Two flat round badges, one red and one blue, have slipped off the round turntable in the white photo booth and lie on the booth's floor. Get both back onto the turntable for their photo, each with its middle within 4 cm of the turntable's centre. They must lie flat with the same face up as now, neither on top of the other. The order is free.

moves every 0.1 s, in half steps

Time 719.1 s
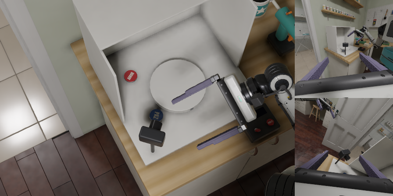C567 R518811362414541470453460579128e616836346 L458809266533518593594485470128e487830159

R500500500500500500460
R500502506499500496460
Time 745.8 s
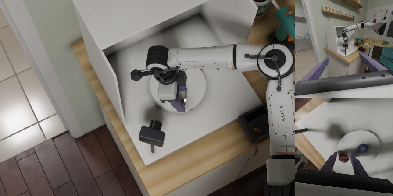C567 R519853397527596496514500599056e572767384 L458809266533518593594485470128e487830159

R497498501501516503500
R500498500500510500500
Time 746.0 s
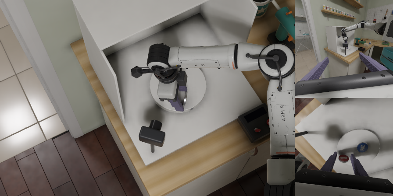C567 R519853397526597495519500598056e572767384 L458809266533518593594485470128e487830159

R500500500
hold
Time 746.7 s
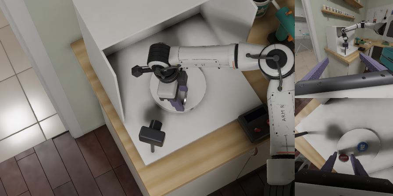C567 R519853397526596495520500598056e573767384 L458809266533518593594485470128e487830159

hold
R500500500500500500460
R500500500500500500460
R500500500500500500460
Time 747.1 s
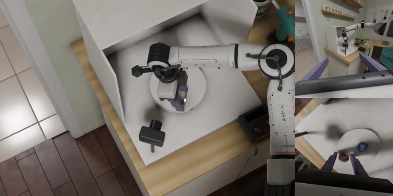C567 R520853397526596495520500598055e573767384 L458809266533518593594485470128e487830159

R500500500500500500460
R500500500500500500490
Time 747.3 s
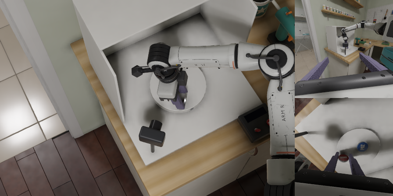C567 R520853397526596495520500598042e573767384 L458809266533518593594485470128e487830159

R500500500500500500490
R500500500500500500490
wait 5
R500498500501502503500
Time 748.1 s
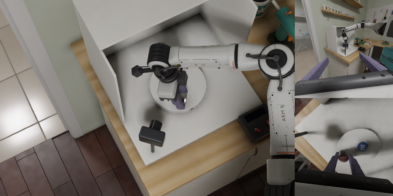C567 R520852397526597495520500598042e573767384 L458809266533518593594485470128e487830159

R499494502500504506500
R499490502504508514500
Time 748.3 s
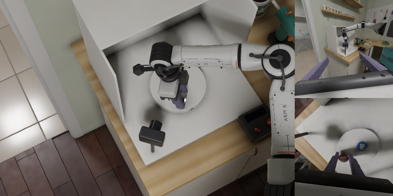C567 R519852397522597495522500598042e575768384 L458809266533518593594485470128e487830159

R499488502507512522500
R501490503507516528500
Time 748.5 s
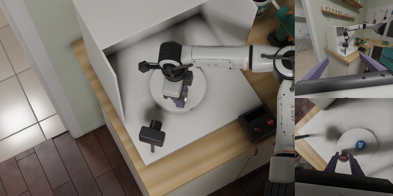C567 R519850397512599497527499596042e582771385 L458809266533518593594485470128e487830159

R499494502508518531500
R498496506510518531500
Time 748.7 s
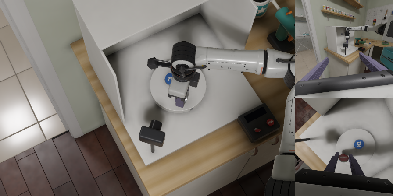C567 R519850398500600500534500594042e591779384 L458809266533518593594485469128e487830159

R499496508512518532500
R500498511515518531500
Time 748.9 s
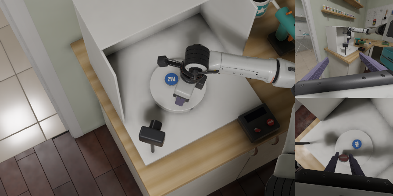C567 R519849399487599505541500591042e599791381 L458809266533518593594485469128e487830159

R502500513515518529500
R500498517515518529500
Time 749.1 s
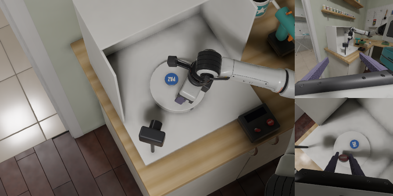C567 R519849400477597512547500588042e604801377 L458809266533518593594485469128e487830159

R502498518515516529500
R502498520517514529500
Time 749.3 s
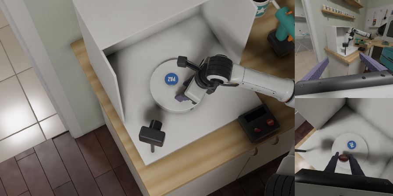C567 R519849402467592520552500585042e609809372 L458809266533518593594485469128e487830159

R500498519519510530500e543556445
R500498517520506528500
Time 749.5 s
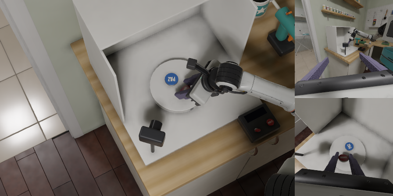C567 R519848405458586528555500584042e614815366 L458809266533518593594485470128e487830159

R500496517518502528500
R501498515518500528500
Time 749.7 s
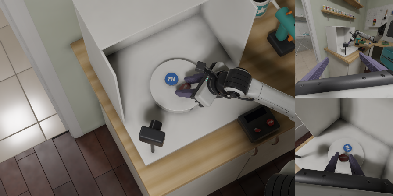C567 R519848407449580533555500583042e618821360 L458809266533518593594485470128e487830159

R502500511520500528500
R502502507519500530500
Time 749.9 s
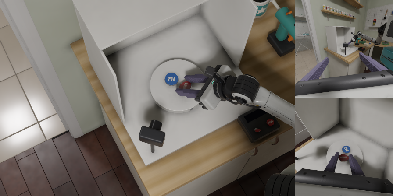C567 R520848407441571539555500583042e621826352 L458809266533518593594485470128e487830159

R501504504519500530500
R501508504520500528500
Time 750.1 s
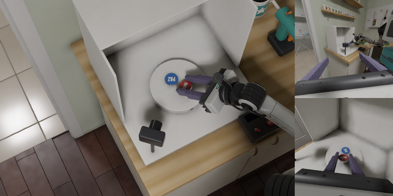C567 R520849408434561544555500583042e623832342 L458809266533518593594485470128e487830159

R500510500520500528500
R501512498518500528500
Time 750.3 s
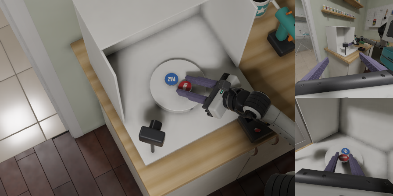C567 R520850408428550548555500583042e625836333 L458809266533518593594485470128e487830159

R503514499517500525500e512512436
R502512501512500519500e511504457
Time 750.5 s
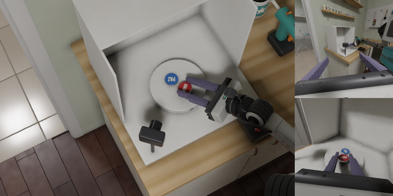C567 R520852408424541551555500583042e626837325 L458809266533518593594485470128e487830159

R500510500508500513500e507500475
R500508500e504500489
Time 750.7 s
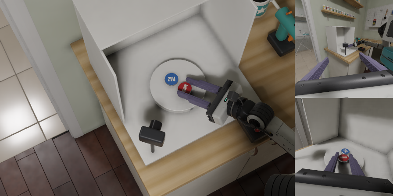C567 R520852408422536552555500583042e627837322 L458809266533518593594485470128e487830159

R501508498e502500494
R500504500e501500498
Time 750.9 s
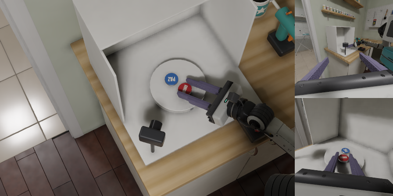C567 R520853408422536552555500583042e627837322 L458809266533518593594485470128e487830159

R500502500
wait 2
R500504500500500500534
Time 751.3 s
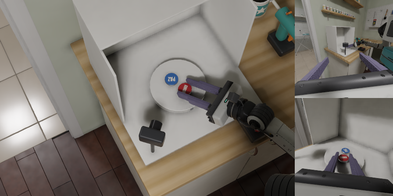C567 R520853408422536552555500583042e627837322 L458809266533518593594485470128e487830159

hold
hold
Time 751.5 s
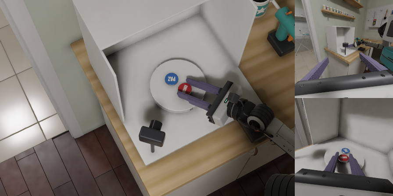C567 R520853408422535552555500583042e627837321 L458809266533518593594485470128e487830159

hold
hold
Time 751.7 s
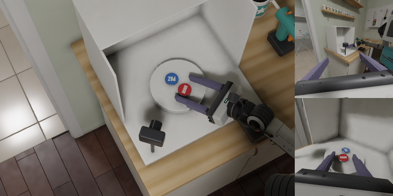C567 R520854408422536552555500583076e627837322 L458809266533518593594485470128e487830159

R500500500
hold
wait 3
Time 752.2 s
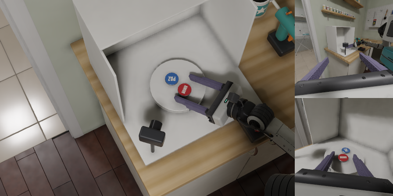C567 R520854408422536552555500583076e627837322 L458809266533518593594485470128e487830159

R500492500
R501476498
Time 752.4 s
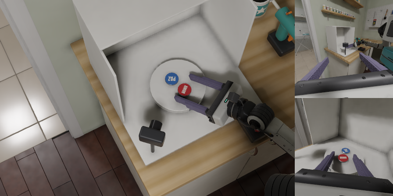C567 R520852408422536552555500583076e627837322 L458809266533518593594485470128e487830159

R505458491499498497500
R510446484496496492500
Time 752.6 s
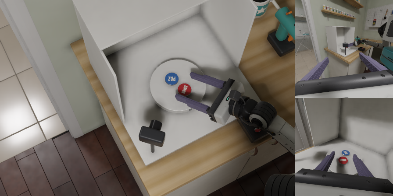C567 R521847407422538551554500584076e628836322 L458809266533518593594485470128e487830159

R515442476492492487500e530460536
R517444470490486481500e531446549
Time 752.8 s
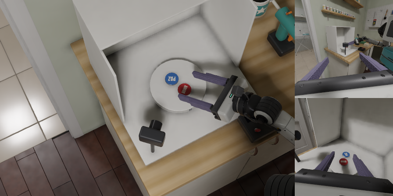C567 R523841404423544546551500586076e631832326 L458809266533518593594485470128e487830159

R516448466489484477500e514462550
R517452464487484476500e492486546
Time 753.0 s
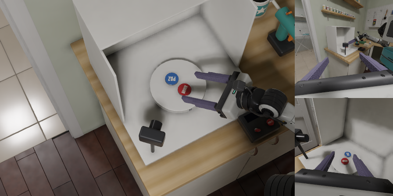C567 R525835400425553540546499589076e633828331 L458809266533518593594485470128e487830159

R519456464488484479500e488490545
R520458467491486482500
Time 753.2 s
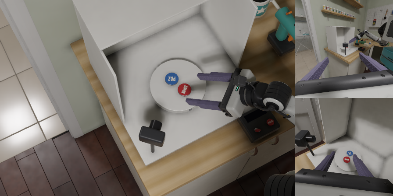C567 R527830396427560533541499591076e631827336 L458809266533518593594485470128e487830159

R516464472492490487500
R512468477494494492500e498488523
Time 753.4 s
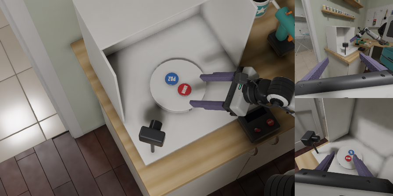C567 R529826393429564529538500593076e632823340 L458809266533518593594485470128e487830159

R507478486e492504510
R502490494e494506504
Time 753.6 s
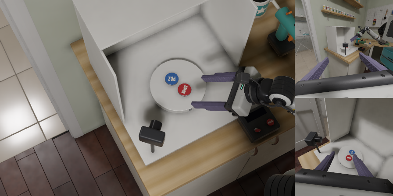C567 R530824391429564529537500593076e631824341 L458809266533518593594485470128e487830159

hold
hold
